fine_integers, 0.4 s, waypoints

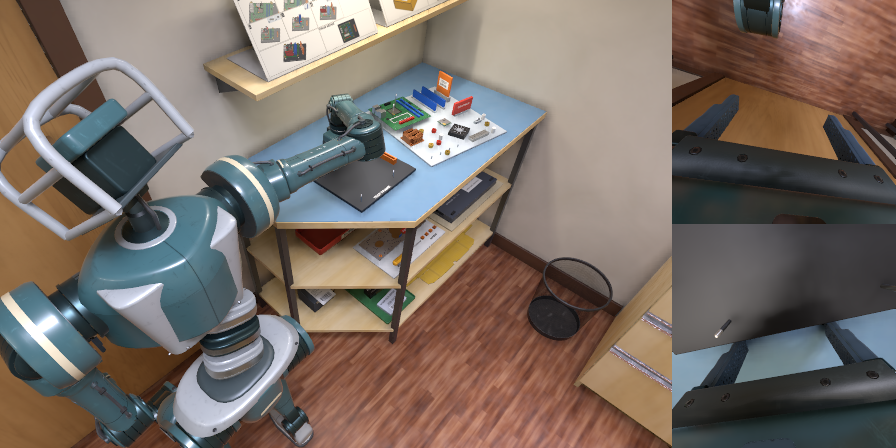R 179 -703 816, 5 0 -100, 8 100 1, 100. L 291 229 669, 0 0 -100, 0 100 0, 110. Base. Camera -535 165 1697, 44 -52 -73, -77 -63 -2
17870,-70287,81572,1266,30890,83,9989,29098,22902,66887,0,-31390,-8,11000,0,0,0

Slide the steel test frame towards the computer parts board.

18539,-70272,81490,1659,31310,-10,10000,29010,22914,66957,0,-31415,-3,11000,-24,1,-11
